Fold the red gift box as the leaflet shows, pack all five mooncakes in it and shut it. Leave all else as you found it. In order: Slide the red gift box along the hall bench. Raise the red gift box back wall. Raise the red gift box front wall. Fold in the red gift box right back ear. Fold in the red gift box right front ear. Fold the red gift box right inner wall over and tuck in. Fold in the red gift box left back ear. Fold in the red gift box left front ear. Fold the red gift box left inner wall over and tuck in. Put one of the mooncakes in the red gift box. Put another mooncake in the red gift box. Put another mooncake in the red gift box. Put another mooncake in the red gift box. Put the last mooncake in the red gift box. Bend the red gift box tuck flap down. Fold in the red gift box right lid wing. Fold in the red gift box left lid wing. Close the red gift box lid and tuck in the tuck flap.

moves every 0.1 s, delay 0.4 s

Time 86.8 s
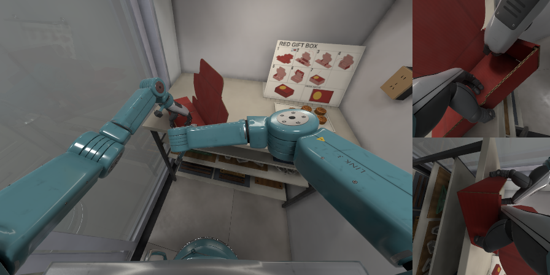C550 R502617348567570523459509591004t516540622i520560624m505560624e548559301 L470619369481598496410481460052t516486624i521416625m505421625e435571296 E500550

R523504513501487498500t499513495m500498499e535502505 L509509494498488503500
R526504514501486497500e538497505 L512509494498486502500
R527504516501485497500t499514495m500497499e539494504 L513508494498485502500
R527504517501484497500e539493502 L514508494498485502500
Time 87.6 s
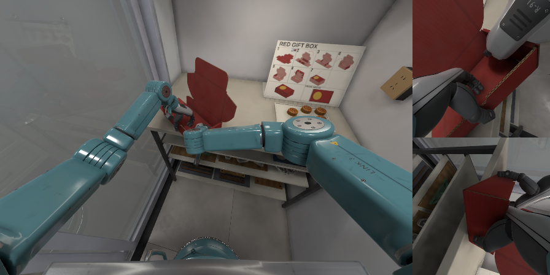C550 R512617355568560542439514578005t517540622i521560625m505559624e562562302 L475619367481598492422480440052t515487624i520418625m505421625e436576294 E500550

R519504515502487497500t498513495i499491497 L512508496497488502500
R515506512502490497500 L509508497497491501500
R509509508501495496500
R505512504500498495500
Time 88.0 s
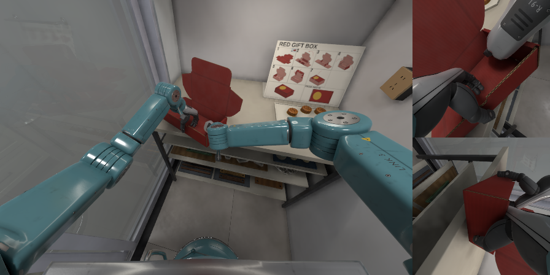C550 R520617362556561556423513562005t517540622i521560625m505560625e577558302 L482619365484598487438480424052t515487624i520418625m505421625e440579293 E500550

R504515503 L500508499
R505517503t500512495i500490496m500496498 L501508500
R505519503 L501508501
R505519503 L501508502
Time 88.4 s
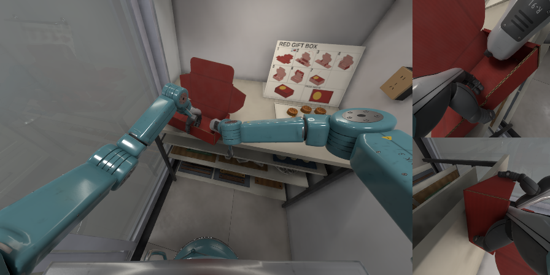C550 R524617366549560563416515552005t517540623i520560625m505559624e583556301 L486619365486598485448480417052t515487624i520418625m505421625e443579292 E500550

R506518502 L501508501
hold
hold
R506516502
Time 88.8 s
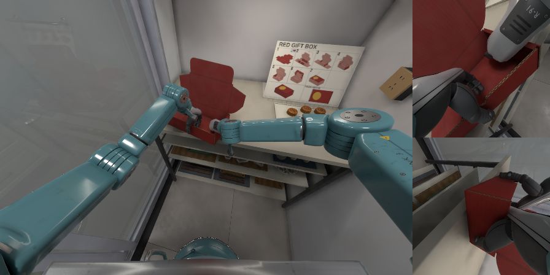C550 R524618367549561562416516551005t515538623i520558624m505557623e583556301 L486619365486598485448480417052t515487624i520419625m505421625e443579293 E500550

R506513502502499495500
R506510502
R506507502502500495500
R505506502502500495500
hold
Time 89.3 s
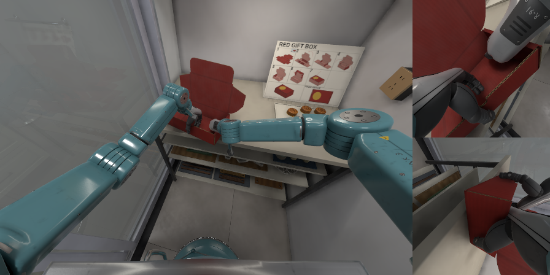C550 R524618367550561562416517551005t515538623i520558624m505557623e583556301 L486619366486598485448480417052t515488624i520420625m505421625e444579293 E500550

hold
hold
B499492500
B497477500
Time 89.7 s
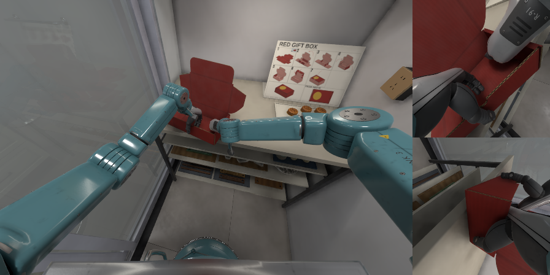C550 R524618367551560562416520551005t516538623i521559624m505558623e582555301 L486619365486598485448480417052t515488624i520421625m505421625e444579293 E500550

B495463500
B495457500
B495462500
B497475500
hold
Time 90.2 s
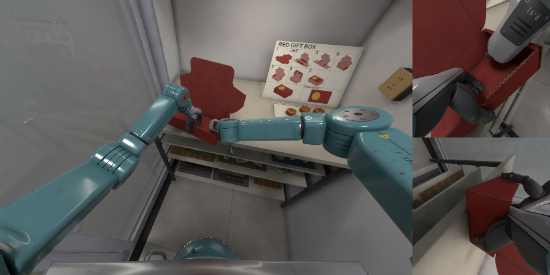C550 R525618367552559562416520551005t516539623i521559624m505558623e583555301 L487619365486598485448480417052t515488624i520420625m505421625e445578293 E500550

hold
hold
L498508499498500502500
hold
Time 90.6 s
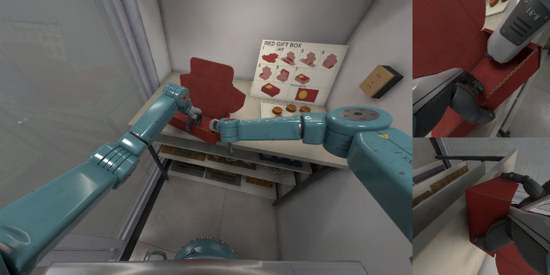C550 R524618367552560562416520551005t516539623i521559624m505558623e581555301 L486619366485598485448480417052t515488624i520420625m505421625e443578293 E500550

hold
R499501502499499500500t500517494i500489497m500496499 L498489499500500500500
Rt501525489i499484494m500494498 L497477497
R499501502501499498500t502526488i499483493m500493497 L497466497t500503500i500499500m500497500
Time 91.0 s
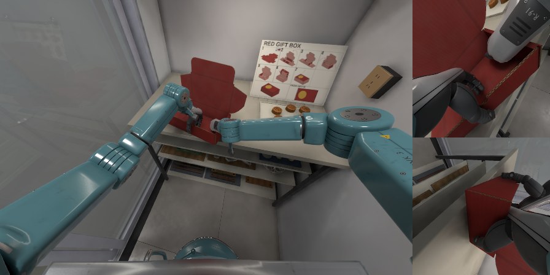C550 R525618367552559562416520551005t516538623i521559624m505557623e582555301 L487619365486598485448480417052t515487624i521419625m505421625e444578293 E500550

R500501500501499498500t502527487i499482492m500492496 L496463497t500505500i500497500m500495500
R500500501500499498500 L496461499t500504500
R501500502500498498500m500493497 L495464499e493483509
R503500502500494499500 L490477494502504500500e480491504
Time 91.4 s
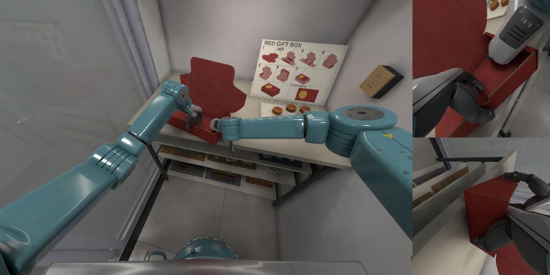C550 R525618367551561561416520550004t516538623i521558624m505557624e583554300 L486614364486598486448481417052t515486624i521418626m505421625e442578292 E500550

R506501501500490500500 L482490489505509500500e469501497
R508501502500487500500 L479497487506511500500e467509491
R509500503500485499500 L479498487506510500500
R510500503501484499500 L479498487506510500500
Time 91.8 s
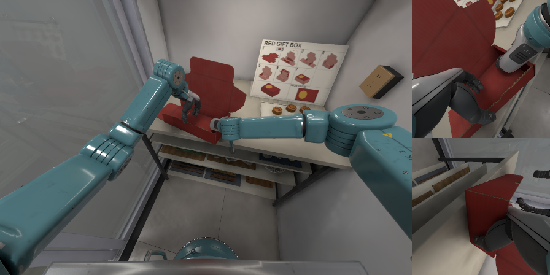C550 R525618367551560562415522548003t516539623i520558624m504556623e582554301 L485598363486598486448480417059t515490624i521416626m505416625e440572296 E500550

R509500503501483500500 L478497487506511500500
R507501503500483500500 L478497488506511501500
R506501504500484500500 L478497488506510501500
R505501504500486500500 L479497488506510500500
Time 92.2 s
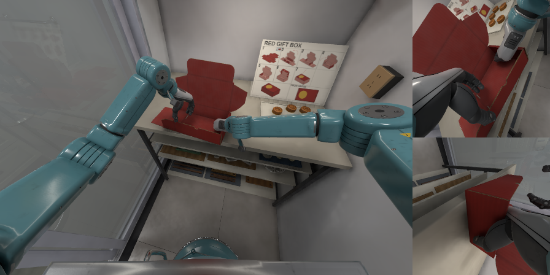C550 R527617368539560570408523532003t516539623i520558624m504556624e590551299 L477595359484599497437487423059t515490624i521416626m505416625e427575293 E500550

R504501503500489500500 L479497488506510500500
R503503502500494500500 L479497489507511500500
R501505501 L478497489507511500500
R500507500 L478497489506510500500
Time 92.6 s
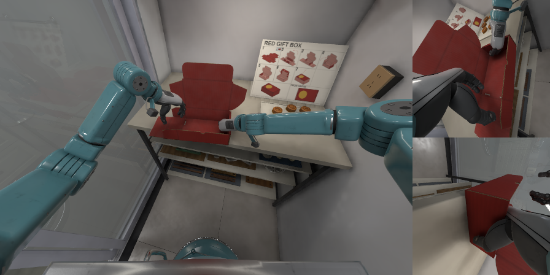C550 R530617370521560577403522509003t516539623i520558624m504556624e596548297 L467594354484598509426494433059t515490624i521416626m505416625e416578287 E500550

R500508500501499499500 L480497490505509500500
Rt501527487i500482492 L488498494503506500500
R501508500
hold
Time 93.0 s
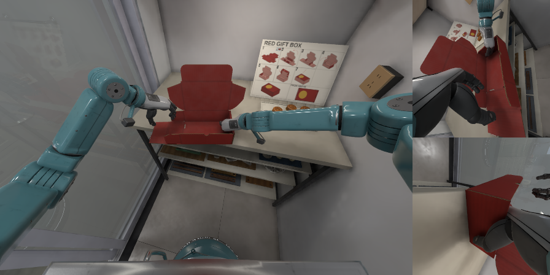C550 R531618371513560579402522499003t516539623i520558624m504556624e596545297 L458592349486597522416500446059t515490624i521416626m505416625e405580279 E500550

hold
hold
hold
L500502502
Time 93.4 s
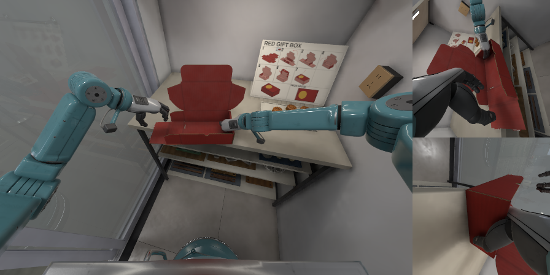C550 R530618371512560579403522498003t516538623i521558624m504556624e596545298 L453591346489595528411503454059t515490624i521416626m505416625e400580275 E500550

hold
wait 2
Le505504500
Le514512500
Le521517500
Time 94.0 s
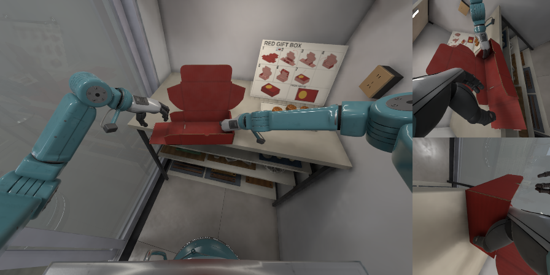C550 R530618371512560579402522498003t516538623i521558624m504556624e596545298 L453591347488595527412503453059t515490624i521416626m505416625e400580275 E500550

Le524518501
Le520514501
hold
hold
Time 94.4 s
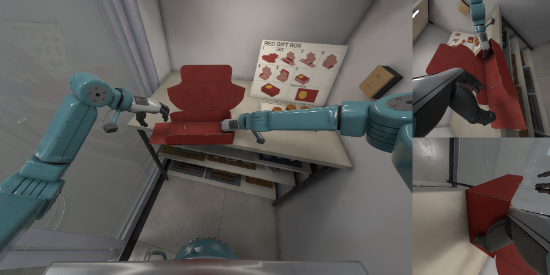C550 R530618371512560579402522498003t516538623i521558624m504556624e596545298 L453591347489595527412503453059t515490624i521416626m505416625e402582275 E500550

hold
L484513518507510501500
L468525535514519502500
L463530544517521501500
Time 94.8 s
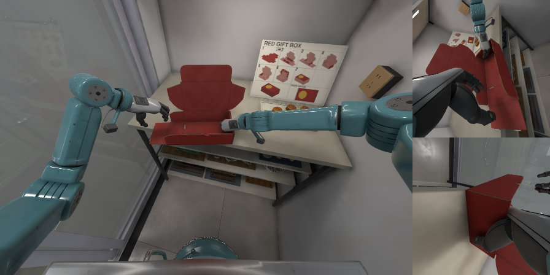C550 R530618371512560579402522498003t516538623i521558624m504556624e596545298 L453591347489596527412503453059t515490624i521416626m505416625e410588275 E500550

L472527547515519501500
L490523552510511501500
L507519555504504501500
L516515550
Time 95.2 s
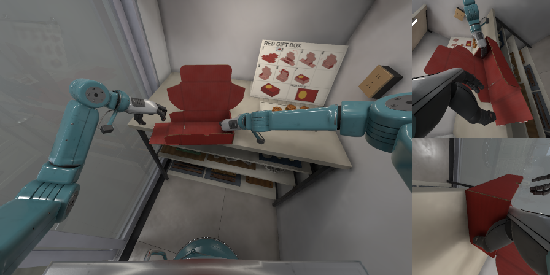C550 R530618371512560579402522498003t516538623i521558624m504556624e596545298 L446596354492592538406505466059t515490624i521416626m505416625e407587273 E500550

L516512543
L515511537
L518513517
L521515493
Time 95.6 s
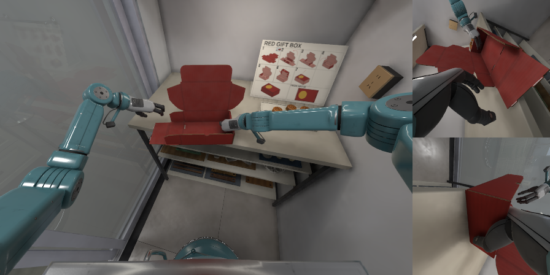C550 R530618371512560579402522498003t516539623i521558624m504556624e596545298 L441606376499586551402509485059t515490624i521416626m505416625e412582282 E500550

L514513476
L503505468
L503502466
L509501467
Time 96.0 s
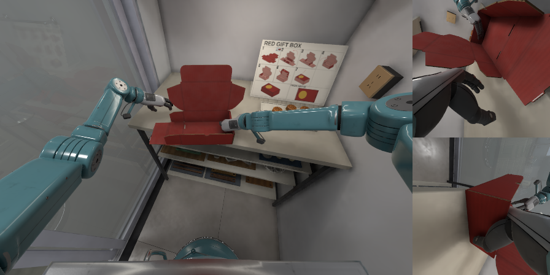C550 R530618371512560579402522498003t516539623i521558624m504556624e596545297 L447611389499586551402508485059t515490624i521416626m505416625e424572294 E500550

L519500471
L525500475e503517484
L529500483i500500499
L531501491m500499500
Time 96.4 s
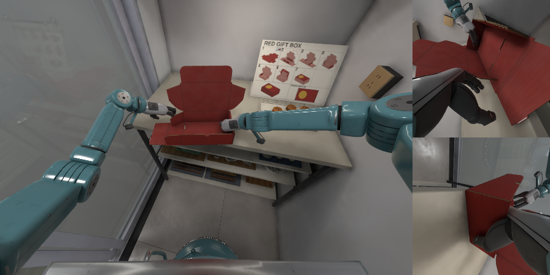C550 R530618371512560579402522498003t516539623i521558624m504556624e596545298 L452614375498585552402508484059t515490624i521416626m505416625e417587280 E500550

L531501499
L529500506
L526501513i500500501
L523501517m499498500
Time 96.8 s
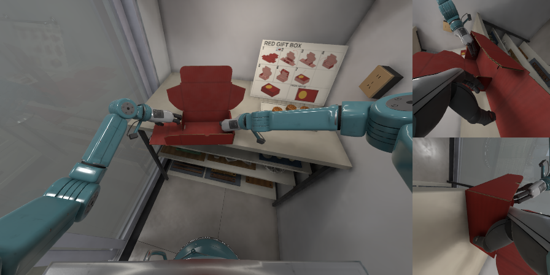C550 R530618371512560579402522498003t516539623i521558624m504556624e596545298 L460614366499585552402508484059t515490624i521416626m504416625e418592276 E500550

L513494500
L501484475
L486481463
L476480464
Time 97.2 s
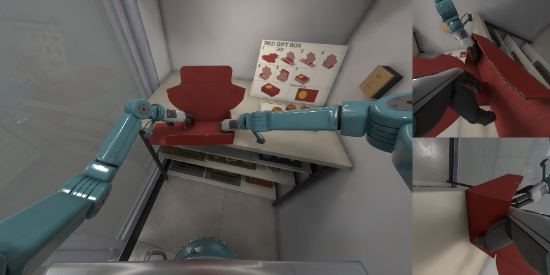C550 R530618371512560579402522498003t516539623i521558624m504556624e596545298 L473614368499586552402508484059t515491624i521416625m504416625e425592279 E500550

L470484465m501500500
L467489465m501501500e472506473
L468494463
L470499462
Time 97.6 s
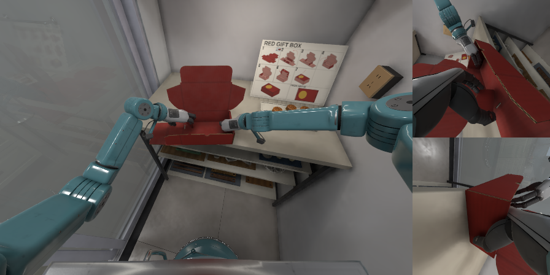C550 R530618371512560579402522498003t516539623i521558624m504556624e596545298 L474608361499585552402508484060t515491624i521416626m503415625e423593276 E500550

L477507460
L486515461
L491524479
L491530502e501506485
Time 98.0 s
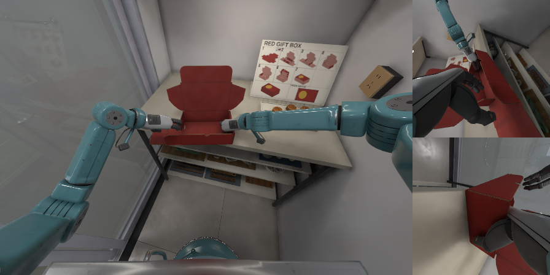C550 R530618371512560579402522498003t516539623i521558624m504556624e596545298 L461603346499585552402508484060t515491624i521416626m504415625e410596264 E500550

L492523520
L494510528
L499502532
L505500532
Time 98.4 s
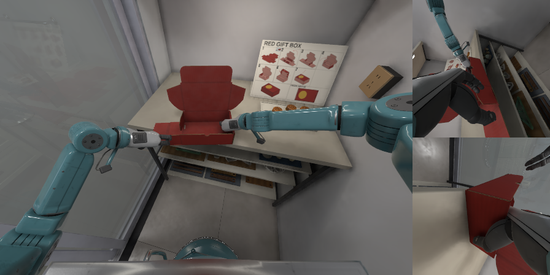C550 R530618371512560579402522498003t516539623i521558624m504556624e596545298 L454608331499585552402508485060t515491624i521416626m504416625e402598249 E500550

L513500530m499500500
L520500527
L526500521
L528500515
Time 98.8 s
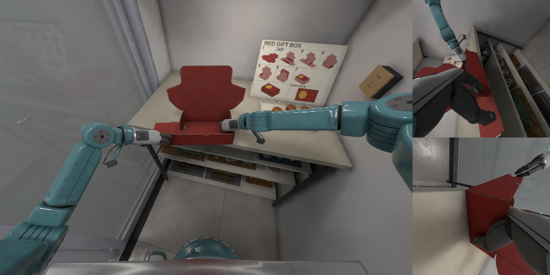C550 R530618371512560579402522498003t516538623i521558624m504556624e596545298 L452614341499586552401508485060t515491624i521416626m505416625e405598254 E500550

L528501508
L527501502m500499500e518504505
L526501495e516506500
L524500491i500499499
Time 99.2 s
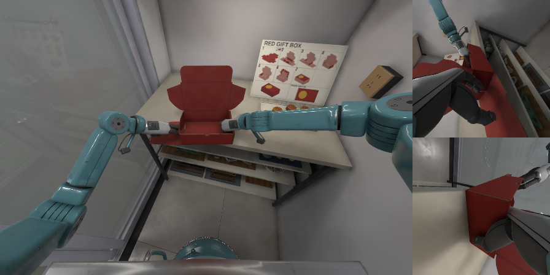C550 R530618371512560579402522498003t516538623i521558624m504556624e596545298 L459614352499586552401508485059t515491624i521416626m504416625e412597265 E500550

L512490497i501498499
L497478508
L480472507
L468476498
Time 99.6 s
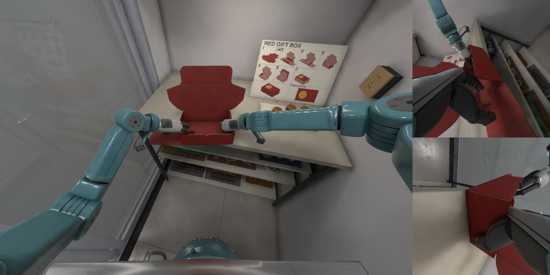C550 R530618371512560579402522498003t516539623i521558624m504556624e596545298 L471614353499586552402508484059t515491624i521417626m504416625e419598268 E500550

L474485494i500501500
L489495498
L498500501
hold
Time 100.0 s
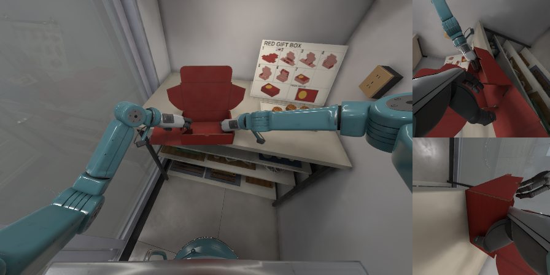C550 R530618371512560579402522498003t516538623i521558624m504556624e596545298 L470606354499586552402508484060t515491624i522415625m504415625e419596271 E500550

hold
hold
hold
L484511489505498488500e491516467
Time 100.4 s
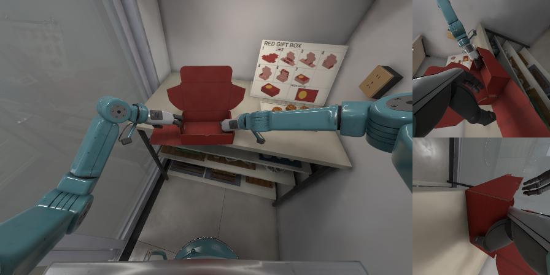C550 R530618371512560579402522498003t516539623i521558624m504556624e596545298 L463602352499586552402508485060t515491624i522416625m504415625e414594270 E500550

Rt500527488i499481492m501493497 L467521477510495476500e484528433
Rt503528487i499483493 L458526470512494472500e487527421
L460526472512493472500e499520427
L461526474512493471500e513516438
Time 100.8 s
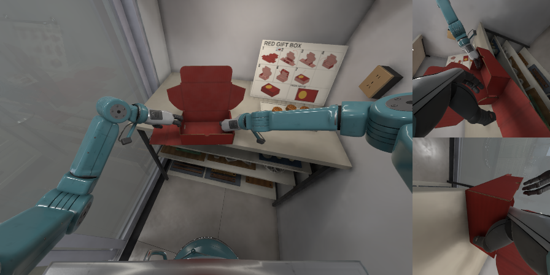C550 R530618371512560579402522498003t516538623i521558624m504556624e596545298 L463602352499586552402508485060t515491624i522416625m504415625e414594270 E500550

R501509499500501499500 L462529476511493471500e527515454
L468538482511492472500
L476546490511493473500
L486546499510494477500e522506517
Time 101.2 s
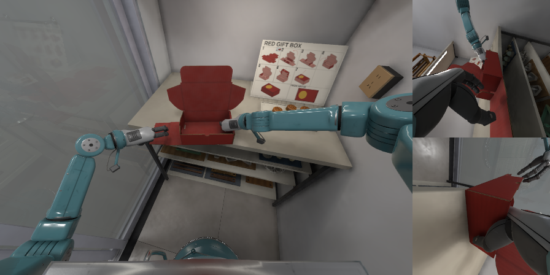C550 R530618371512560579402522498003t516538623i522558624m505556624e596545298 L450611342524572565413546482060t515491624i522416625m504415625e410604241 E500550

L494543506508496483500e509501529
L499539513505497488500e505497540
L509528527502498493500e505492550
L516514537e503488550
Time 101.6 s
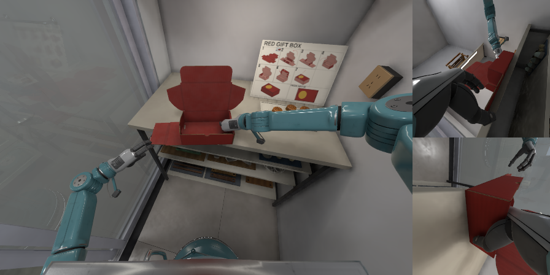C550 R530618371512560579402522498003t516538623i522558624m505556624e596545298 L437625334542545579441580485060t515491624i522416625m504415625e423610230 E500550

L512495528499501501500
L503479514498503503500
L501470508497504503500
L502466510497505503500
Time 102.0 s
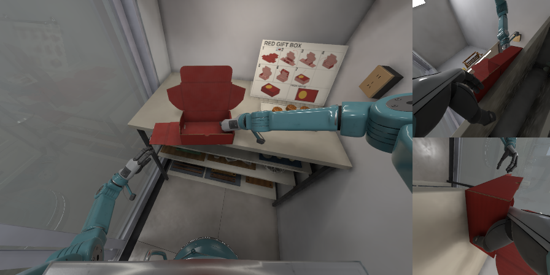C550 R530618371512560579402522498003t516538623i522558624m505556624e596545298 L436640340545529584460591491060t515491624i522416625m504415625e426609246 E500550

L506465514497507504500
L511466517497509505500
L515467519496509506500
R501509499 L518469521496509506500
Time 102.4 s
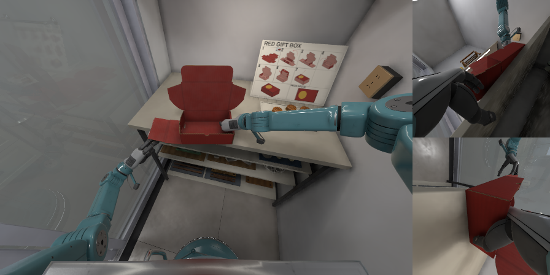C550 R530618371512560579402522498003t516538623i522558624m505556624e596545298 L439633348547531582457590491060t515491624i522416625m504415625e426608250 E500550

L522471522496510506500m501500500
L525473523495511507500
L528477524495511507500
L530482524496509506500i499499501
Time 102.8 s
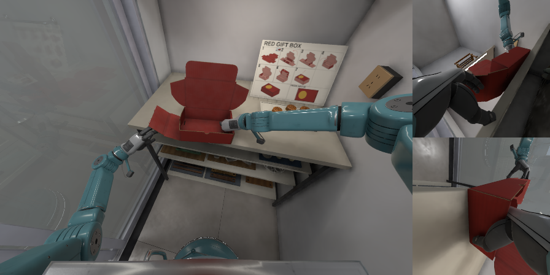C550 R530618371512560579402522499003t517538623i522558624m505555623e596545297 L444618354554539575449586492060t515491624i522416625m504416625e422606253 E500550

L531487521497508505500i499498501m499500500
L530491517498507504500
L528496512498504503500i500497500
L527500508499501503500
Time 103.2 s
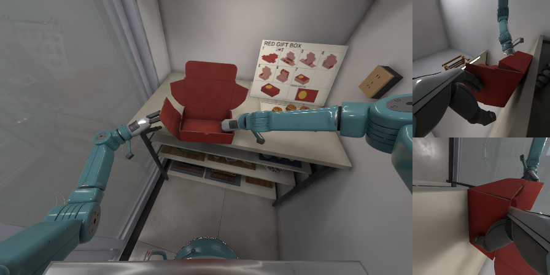C550 R530618371512560579402522499003t517538623i522558624m505555623e596545298 L454607363561549563441580495059t515491624i522417625m505416625e419599266 E500550

L529502506499500509500
L532504505498501516500i501496500
L525507503497502525500
L516510502497502531500
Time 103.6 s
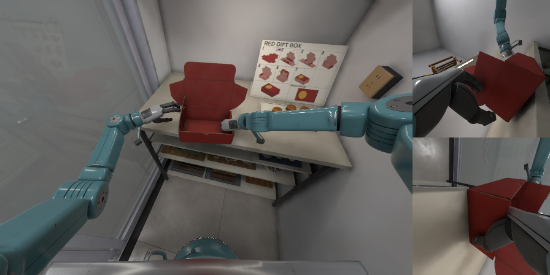C550 R530618371513560579402522499003t517538623i522558624m505555623e596545298 L467603370563554555436577499059t515491624i520417626m504416625e423593277 E500550

L511511502496502535500i501499500
L509511502496501533500i501500500
L505507501497500521500
L501504501499500508500i501501500
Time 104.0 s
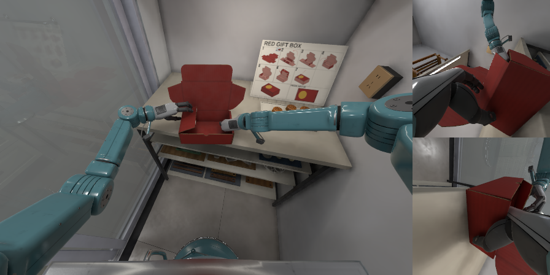C550 R530618371513560579403522499003t516538623i522558624m505555624e596545298 L478604372551569552420560498060t515491624i521414626m504416625e425591280 E500550

Li501502500
hold
hold
L499506500502500507500t500498500i500502500m500502500
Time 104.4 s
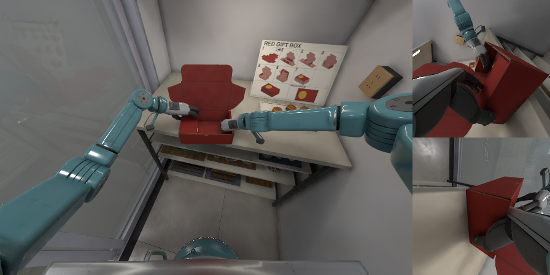C550 R530618371513560579403522499003t516538623i522558624m505555624e596545298 L480609372517586548402521497061t515491624i521413625m504416625e424583286 E500550

L497510499505499513500t500493500i500507500m500507500
L496512499507499513500t500488500i499512500m500512500
L496513500507499511500t500489500i500508500m500512500
L496512500506500509500t500490500i500498500m500512500
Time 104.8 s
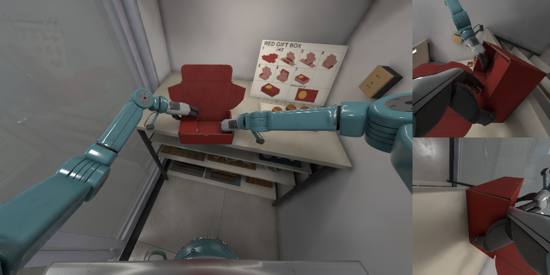C550 R530618371513560579403522499003t516538623i522558624m505555624e596545298 L480609372517586548402520497061t515491624i522414625m504416625e424583286 E500550

L496511500505500508500t500502500i500501500m500508500
L496511500504500507500t501497499i500504499m500500499
L495510500504500505500
L495509500503500504500
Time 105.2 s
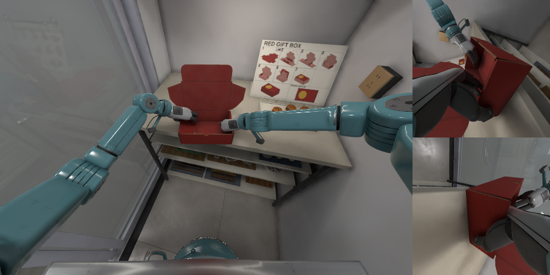C550 R530618371513560579403522499003t516538623i522558624m505555624e596545298 L478613372501583556400503497043t515481624i521420626m504426625e423585285 E500550

L496508501502500503500t500496500i500505500m501503500
L498506501t500497500i500504500
hold
Lt500496500i500504500m500504500
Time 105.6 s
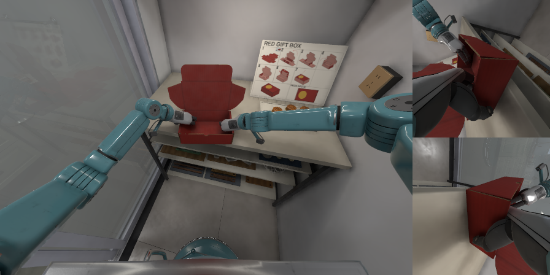C550 R530618371513560579403522499003t516538623i522558624m505555624e596545298 L476617371493579561400494497037t515478624i521422625m503428625e421586283 E500550

R500501501500500500500 L500501501t500495499i500505500
Lt500494499i500506500m500505499
Lt500494499i500507499m500505499
Rt501528486i498482492m500494497 Lt500494499i500507499m500505499
